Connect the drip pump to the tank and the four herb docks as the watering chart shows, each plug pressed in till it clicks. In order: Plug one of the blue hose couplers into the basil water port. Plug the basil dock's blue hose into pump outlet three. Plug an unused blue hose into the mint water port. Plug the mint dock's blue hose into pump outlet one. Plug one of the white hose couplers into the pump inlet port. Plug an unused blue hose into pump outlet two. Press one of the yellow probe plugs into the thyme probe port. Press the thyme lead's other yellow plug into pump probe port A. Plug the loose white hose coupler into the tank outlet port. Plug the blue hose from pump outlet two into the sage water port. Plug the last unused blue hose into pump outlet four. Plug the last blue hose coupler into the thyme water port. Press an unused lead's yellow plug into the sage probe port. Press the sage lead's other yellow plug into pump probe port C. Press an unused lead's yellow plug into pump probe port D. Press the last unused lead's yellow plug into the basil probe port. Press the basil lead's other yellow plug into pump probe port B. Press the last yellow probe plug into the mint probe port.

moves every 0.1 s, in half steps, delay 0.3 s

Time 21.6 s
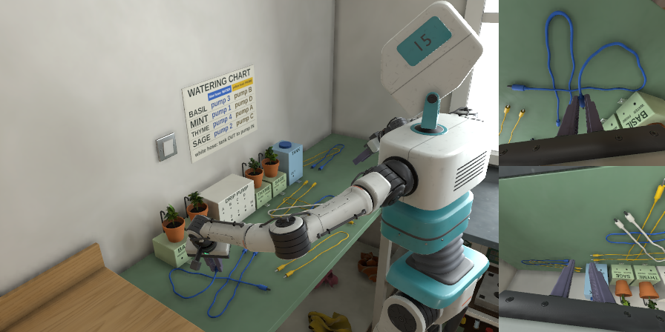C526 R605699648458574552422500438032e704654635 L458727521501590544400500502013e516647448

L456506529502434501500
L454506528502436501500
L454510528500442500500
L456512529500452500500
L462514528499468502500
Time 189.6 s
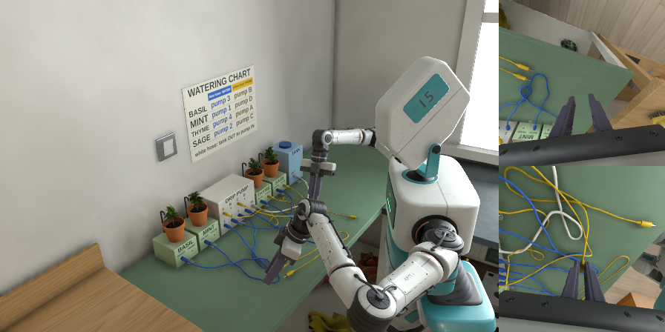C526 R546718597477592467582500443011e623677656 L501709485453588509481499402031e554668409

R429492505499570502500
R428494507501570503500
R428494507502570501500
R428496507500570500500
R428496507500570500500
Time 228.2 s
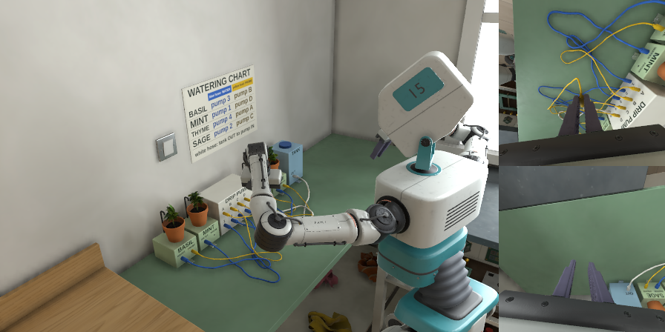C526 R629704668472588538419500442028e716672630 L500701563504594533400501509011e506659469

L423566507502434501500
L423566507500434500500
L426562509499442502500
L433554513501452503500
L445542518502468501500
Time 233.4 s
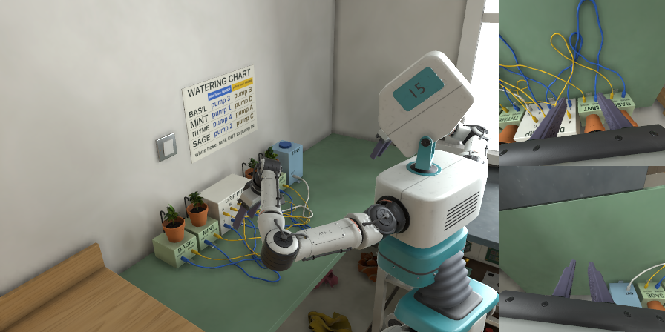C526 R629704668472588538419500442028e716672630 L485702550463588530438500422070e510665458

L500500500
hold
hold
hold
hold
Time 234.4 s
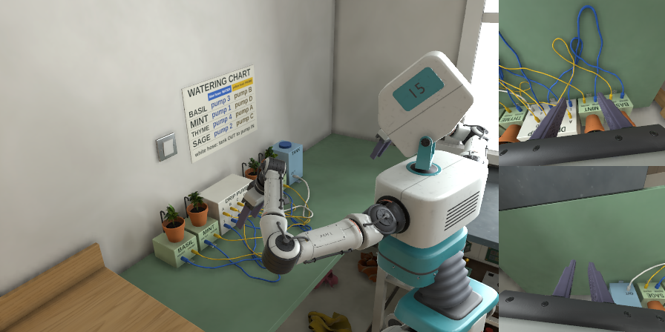C526 R629704668472588538419500442028e716672630 L486701549463588530438500422070e510665457

done
